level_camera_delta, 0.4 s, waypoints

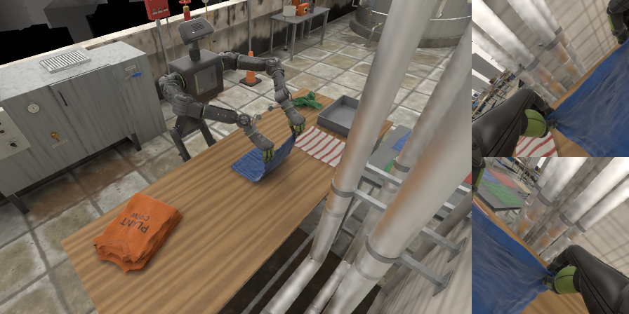R 128 893 941, 15 98 -16, 79 -21 -58, 0, tips 17 39 125, 21 53 126, 5 51 128, -13 47 122, -28 49 110. L 294 895 1118, 14 98 -15, -57 20 79, 0, tips 15 -41 125, 22 -52 126, 2 -47 126, -12 -46 121, -28 -49 109. Base. Camera 1113, -3 68 73, 100 4 0

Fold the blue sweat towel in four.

R466499529497501497500t502535483i499480491m500486492r500500500l500501500 L468498534496500496501t505468484i497520491m502508495r500499500l500499500
